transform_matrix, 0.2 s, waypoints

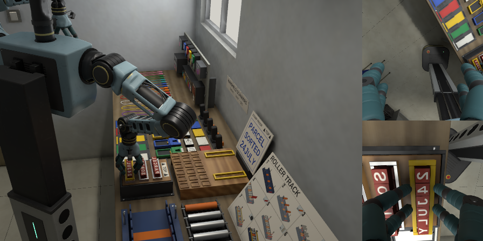R 175 -212 37, -3 3 -100, -58 81 5, 31, tips 18 -23 130, 19 24 130, -19 23 130, -19 -23 130. L 352 213 462, 0 0 -100, 0 -100 0, 112, tips 19 66 131, 19 -66 131, -19 -66 131, -19 66 131. Base. Camera -768 -871 911, 79 36 -49, 42 -91 2
right matrix: -0.815 -0.578 -0.034 0.175 -0.579 0.814 0.034 -0.212 0.008 0.048 -0.999 0.037; gripper: 0.031; thumb: 0.018 -0.023 0.130; index: 0.019 0.024 0.130; middle: -0.019 0.023 0.130; ring: -0.019 -0.023 0.130
left matrix: 1.000 0.001 -0.003 0.352 0.001 -1.000 -0.001 0.213 -0.003 0.001 -1.000 0.462; gripper: 0.112; thumb: 0.019 0.066 0.131; index: 0.019 -0.066 0.131; middle: -0.019 -0.066 0.131; ring: -0.019 0.066 0.131
base: 0.000 0.000 0.000

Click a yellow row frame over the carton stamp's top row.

right matrix: -0.815 -0.579 -0.037 0.176 -0.580 0.814 0.039 -0.212 0.008 0.053 -0.999 0.035; gripper: 0.016; thumb: 0.018 -0.010 0.126; index: 0.019 0.001 0.122; middle: -0.019 0.000 0.121; ring: -0.019 0.000 0.121
left matrix: 1.000 0.001 -0.002 0.352 0.001 -1.000 0.000 0.213 -0.002 0.000 -1.000 0.462
